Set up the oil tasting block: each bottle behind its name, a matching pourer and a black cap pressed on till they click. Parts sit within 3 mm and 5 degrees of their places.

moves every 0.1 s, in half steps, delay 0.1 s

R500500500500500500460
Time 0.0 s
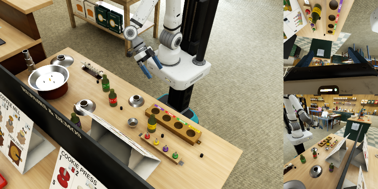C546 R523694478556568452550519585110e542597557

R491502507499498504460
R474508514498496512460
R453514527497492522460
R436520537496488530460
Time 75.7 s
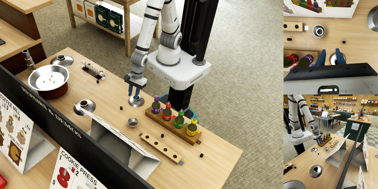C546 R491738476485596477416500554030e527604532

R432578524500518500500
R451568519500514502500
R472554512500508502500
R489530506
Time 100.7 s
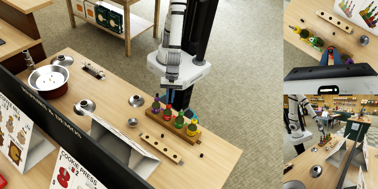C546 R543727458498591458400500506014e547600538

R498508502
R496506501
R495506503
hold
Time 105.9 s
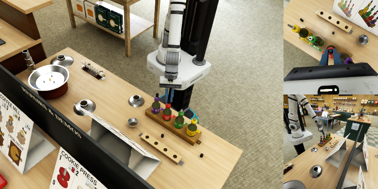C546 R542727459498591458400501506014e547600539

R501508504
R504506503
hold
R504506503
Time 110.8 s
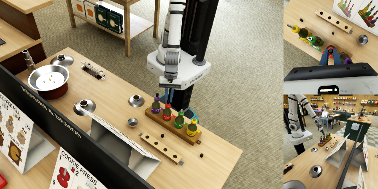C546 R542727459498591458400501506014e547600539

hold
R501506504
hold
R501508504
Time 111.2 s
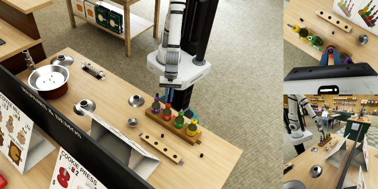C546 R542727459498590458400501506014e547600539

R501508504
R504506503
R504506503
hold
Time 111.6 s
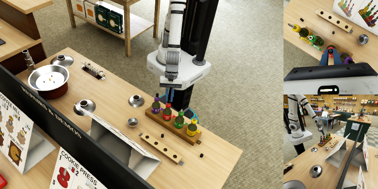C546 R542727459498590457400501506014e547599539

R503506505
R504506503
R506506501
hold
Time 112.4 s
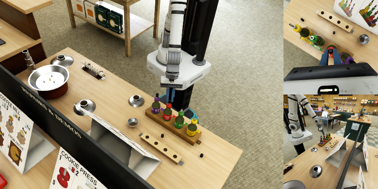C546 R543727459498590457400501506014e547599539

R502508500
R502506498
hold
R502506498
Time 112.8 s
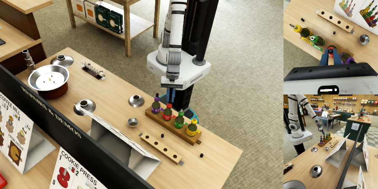C546 R544727459498591458400501506014e548600539

R502506498
R503506496
hold
hold
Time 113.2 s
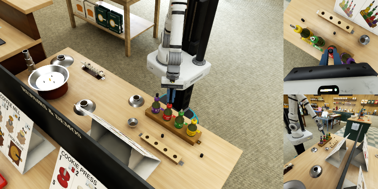C546 R544727458498591458400501506014e548600539

R500506500
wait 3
R502510500
R502514500
R500520502
R500524502
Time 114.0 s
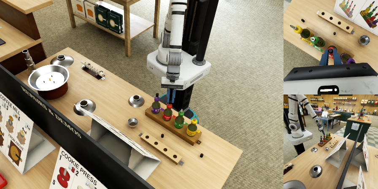C546 R544727458498590457400500506014e548600538

R502528502
R504528503
hold
hold
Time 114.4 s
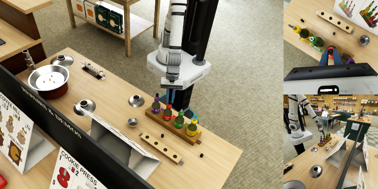C546 R543728458498590456400500506014e547600537

R506522501
hold
R504520501
R504512503
R502502502506500499510
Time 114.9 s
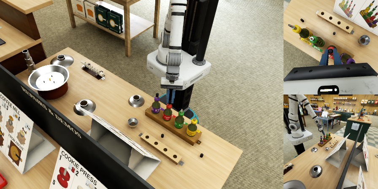C546 R543728458498590456400500506014e547600537

R502500502504500499509
R502500500
hold
R500496498502498500507
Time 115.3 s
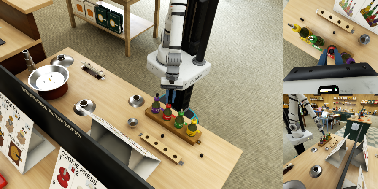C546 R544728459498591458400501506023e547600538

R500478498
R499460494500494500500
R496460485500482500500
R494472475502470500500
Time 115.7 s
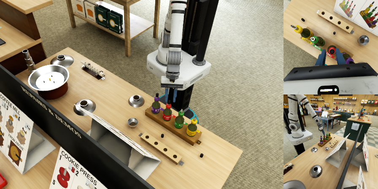C546 R544724458499591459400500504030e547599541

R493484469504464501500
R492492471504462501500
R494498473502460500500
R494500473502458500500
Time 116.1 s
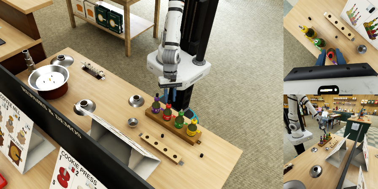C546 R542720453507592461402500482030e546600539

R494504475502458500500
R493504477504460503500
R493508479504460503500
R495510479502460500500
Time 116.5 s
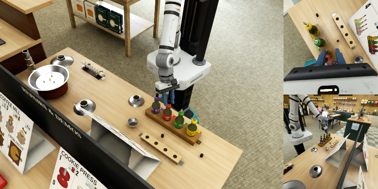C546 R541721448517593466411500455030e543602533

R495512479502460500500
R493514481502460500500
R493514481504460501500
R493518481504460501500
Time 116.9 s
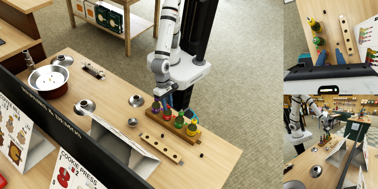C546 R540723443524594474427500432030e540605525

R493522481502460502500
R493526481502460502500
R493532481502460500500
R491542478504462501500
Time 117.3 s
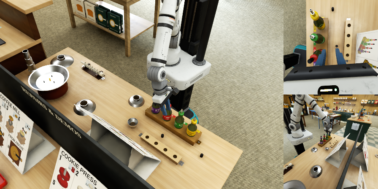C546 R538727440529594484449501414030e537610516

R491562476502470500500
R491580476502478500500
R493598481500488500500
R494604487500494500500
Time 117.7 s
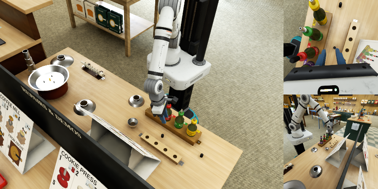C546 R537739435531595492469502405030e533618504

R497588493500496502500
R498564498
R500532500
hold
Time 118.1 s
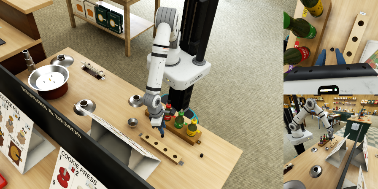C546 R536757433531595494473503404030e531629493

hold
hold
hold
R500514500498500500500
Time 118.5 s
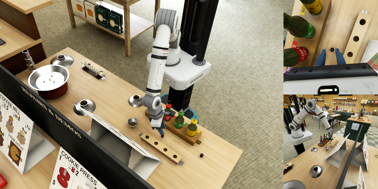C546 R536758433531595494473502404030e531629492

R498526498496500499500
R498536498
R498532498498500500500
R500530500498500500500
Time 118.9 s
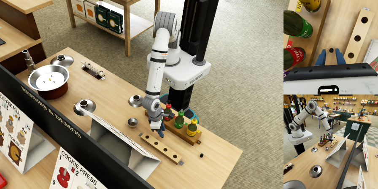C546 R536763433531595492473501404030e530632490

R500526500
R500516502
hold
hold
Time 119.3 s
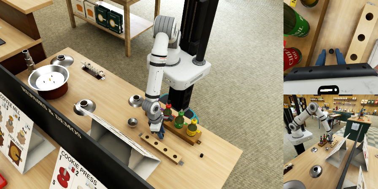C546 R535768433531595491473500404030e529635488

hold
R500500500
R500500500500500500470
hold
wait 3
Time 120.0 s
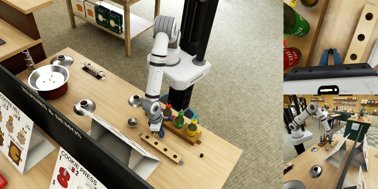C546 R535768433531595491473500404015e529635488

hold
R500488500
R500468500
R502438500
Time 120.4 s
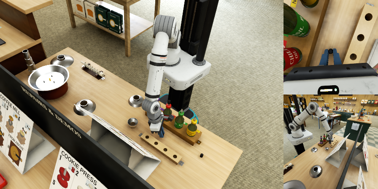C546 R535766432531595491473500404014e529635488

R504412503
R508398503500508500500
R515396506500518500500
R521406509502528500500
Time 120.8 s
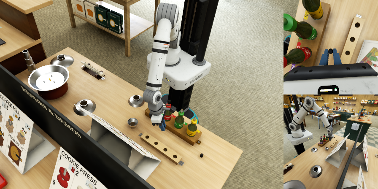C546 R536749433531595490469500405014e532625496

R523422511502534500500
R523438511500538500500
R523448511500538500500
R523456511500538500500
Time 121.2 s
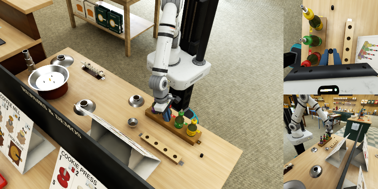C546 R541734435527595483447500415014e537614509

R523462511502536500500
R525466512502536500500
R525468512500536500500
R524472514500538502500
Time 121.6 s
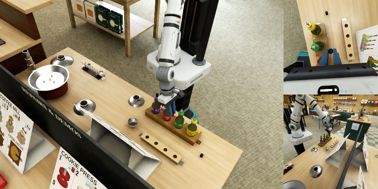C546 R546726438522595477427500431014e541608518

R524476516500538502500
R524478514500538500500
R526480516500536500500
R528482516500538500500
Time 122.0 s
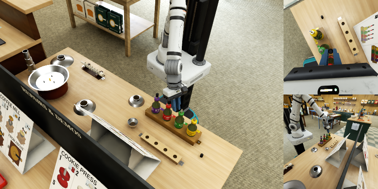C546 R551721441515595472412500453014e546604525

R530484519502538500500
R528492516502538500500
R526502516500536500500
R520510513500530500500
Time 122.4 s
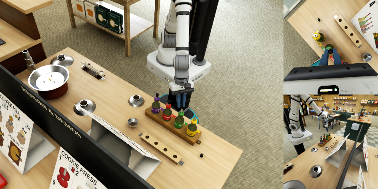C546 R556719444508595469403500477014e549602531

R513512510500524500500
R504512503500514500500
R500506500500506500500
R500502500
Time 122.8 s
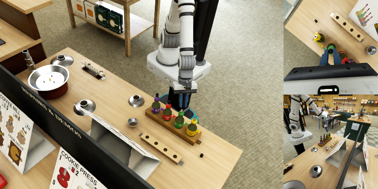C546 R559721446503595468400500491014e551602532

hold
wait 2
R498504500
R498508500
R498510500
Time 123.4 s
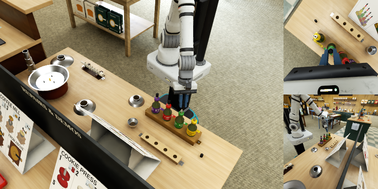C546 R559721446503595468400500491014e551602531

R500510500
R500512500
R500512500
R500512500
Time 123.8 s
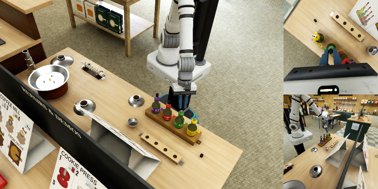C546 R558724445503595468400500491014e551603529

R500512500
R500512500
R500512500
R500512502
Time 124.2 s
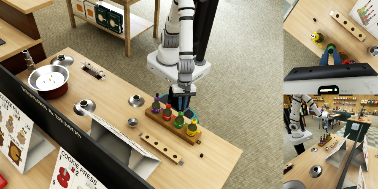C546 R558726445503595468400500491014e551603528

R500512500
R500516500
R500500498500500500500
R500500500
